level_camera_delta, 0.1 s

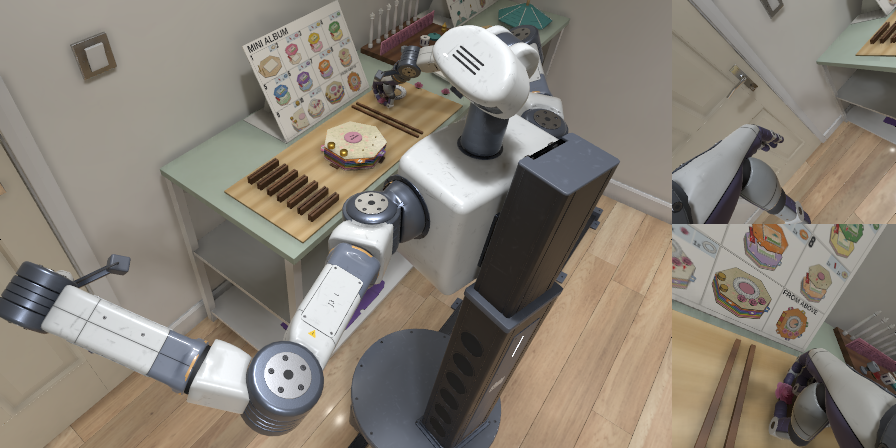R 168 920 1440, 0 100 0, -51 0 86, 13, tips 17 25 106, 18 64 108, 7 43 74, -10 40 66, -21 39 60. L -410 702 449, 0 100 0, 58 0 -81, 96, tips 15 12 123, 21 -106 124, 4 -106 125, -13 -107 122, -28 -104 102. Base. Camera 925, 1 72 69, 100 -1 0

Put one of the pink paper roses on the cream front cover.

R500500500500500500487t500505498i501495497m500500497r500500497l501500497 B500500500
